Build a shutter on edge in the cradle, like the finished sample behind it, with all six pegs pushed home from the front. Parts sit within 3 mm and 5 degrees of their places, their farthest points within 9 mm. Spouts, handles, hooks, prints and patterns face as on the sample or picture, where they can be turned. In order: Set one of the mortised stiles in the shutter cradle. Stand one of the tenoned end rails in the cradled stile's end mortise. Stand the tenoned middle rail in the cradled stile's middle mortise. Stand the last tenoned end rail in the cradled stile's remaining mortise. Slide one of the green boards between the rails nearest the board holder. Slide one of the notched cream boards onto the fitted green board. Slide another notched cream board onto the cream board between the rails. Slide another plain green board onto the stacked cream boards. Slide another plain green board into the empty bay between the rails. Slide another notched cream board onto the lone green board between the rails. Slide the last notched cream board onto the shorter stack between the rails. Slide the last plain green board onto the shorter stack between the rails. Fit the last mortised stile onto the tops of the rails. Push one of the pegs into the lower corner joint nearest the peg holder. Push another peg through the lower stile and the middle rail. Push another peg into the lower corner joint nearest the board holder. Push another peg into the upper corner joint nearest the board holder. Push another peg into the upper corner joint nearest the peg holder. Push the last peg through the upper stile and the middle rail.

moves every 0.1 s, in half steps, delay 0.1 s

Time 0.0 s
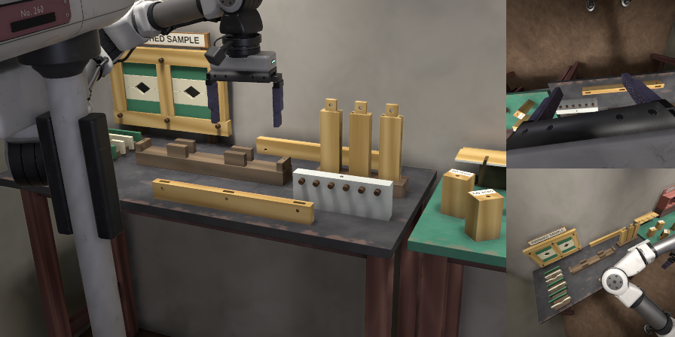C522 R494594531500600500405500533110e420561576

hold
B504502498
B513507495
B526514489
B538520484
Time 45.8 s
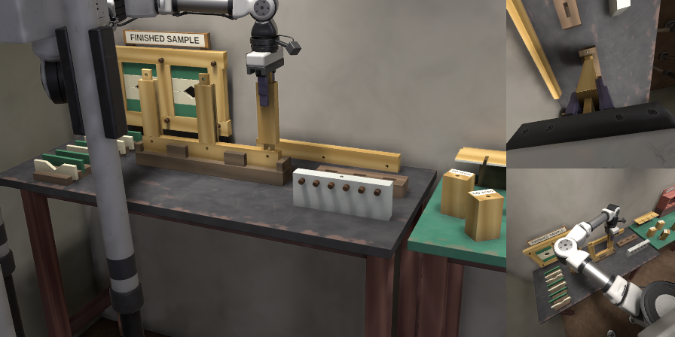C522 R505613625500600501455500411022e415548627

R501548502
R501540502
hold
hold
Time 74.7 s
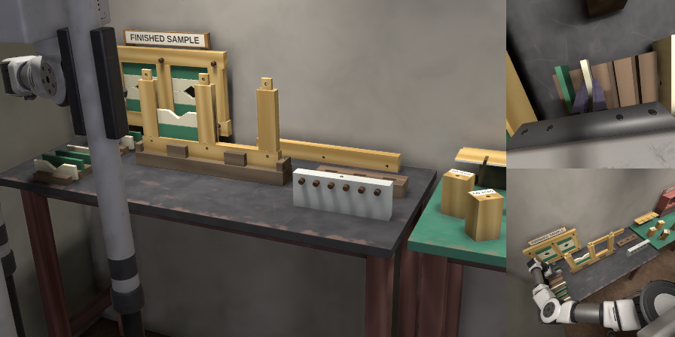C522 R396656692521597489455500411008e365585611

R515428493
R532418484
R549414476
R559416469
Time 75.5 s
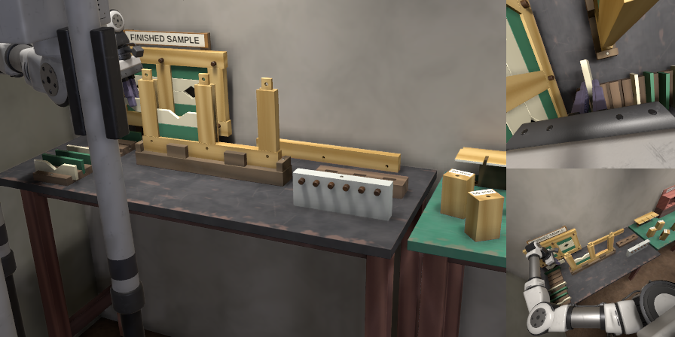C522 R414624683521597490455501411008e359571609

R569428460
R568428458
R569428455
R568430454
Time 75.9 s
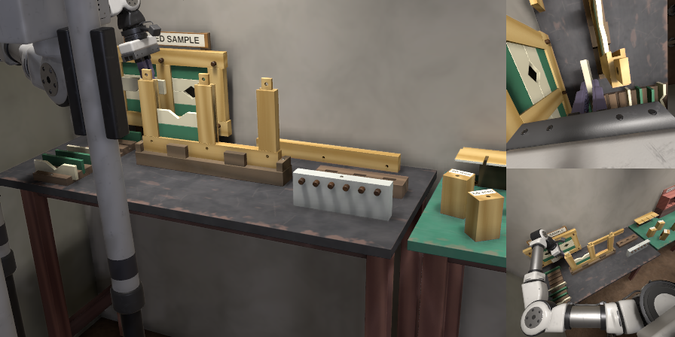C522 R428609675521597490455501411008e360563609

R565432450
R566434447
R564438441
R560448435
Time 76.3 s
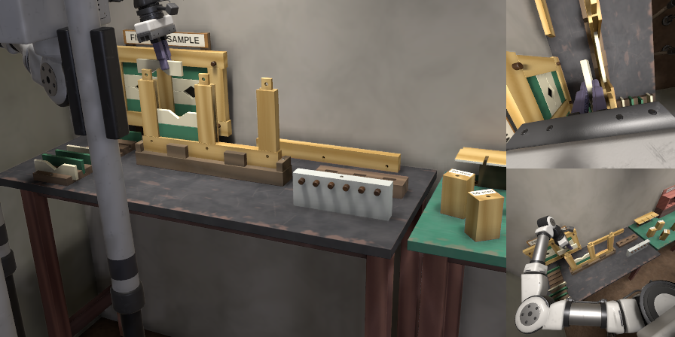C522 R442595664521597490455501411008e363555610

R548468438
R534490447
R520516468
R509534485
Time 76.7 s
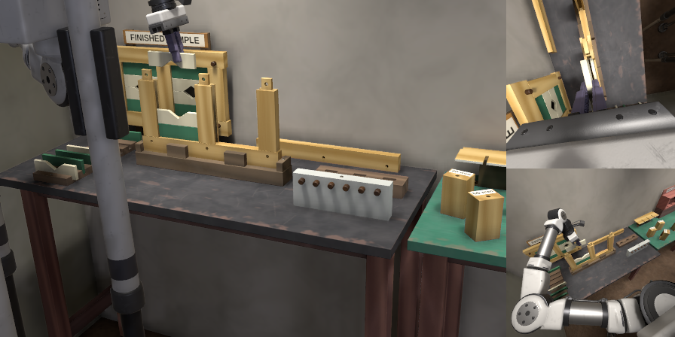C522 R451590652521597491455501411008e364551610

R502540496
R500536500
R500522500
R500508500
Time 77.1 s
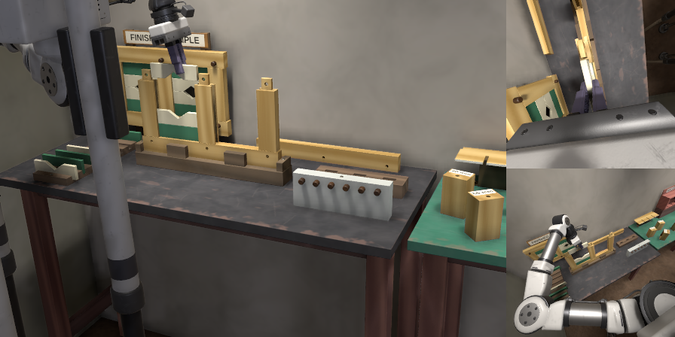C522 R451598651521597490455501411008e363554610

hold
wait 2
R500504500
R501508502498500501500
R501514502
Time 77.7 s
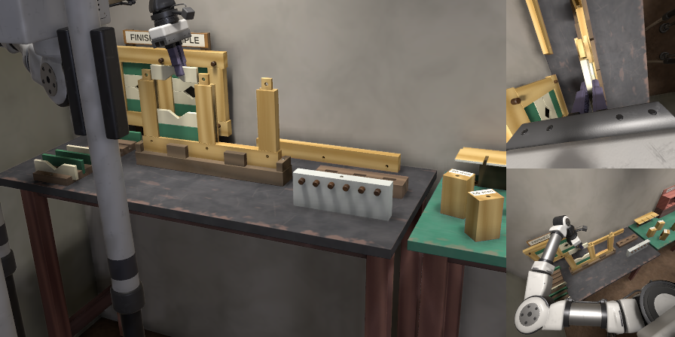C522 R451598651521597490455501411008e363555610

R500518500
R500514500
hold
hold
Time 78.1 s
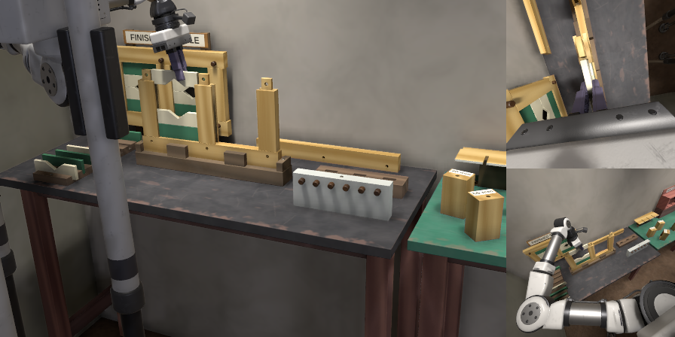C522 R452601651521597489455500411008e363556611

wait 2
R500522500
R500546500
R500566500
R500572500
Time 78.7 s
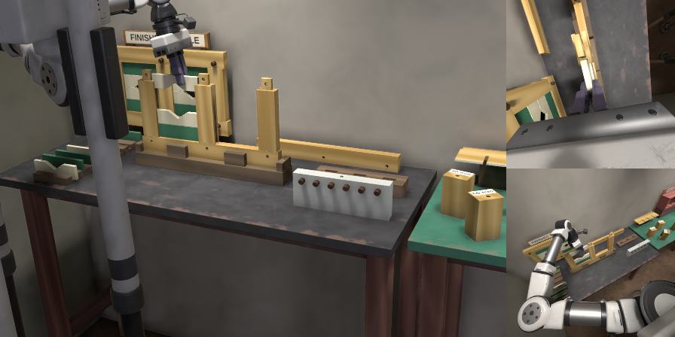C522 R452606651521597489455500411008e363558611

R499564498
R500546500
R500524500
hold
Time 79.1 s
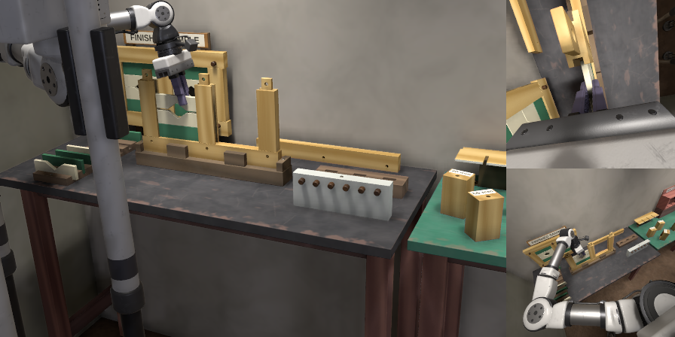C522 R452618651521597489455500411008e362565611

hold
hold
R500504500
R500500500500498500516
hold
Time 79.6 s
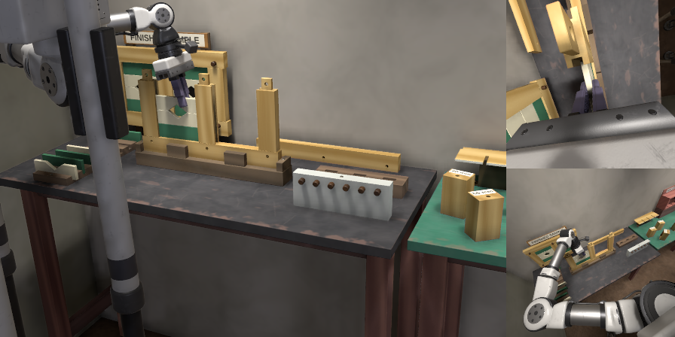C522 R452619651521597490455500411008e362565611

hold
hold
hold
hold
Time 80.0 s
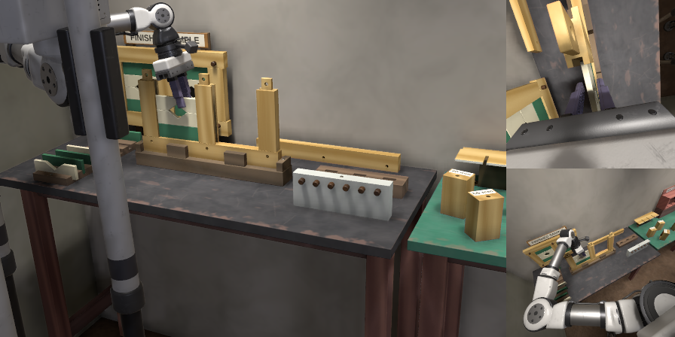C522 R452619651521597490456500410024e362565611

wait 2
R500480500
R498460501500500500503
R497450507
R493458514
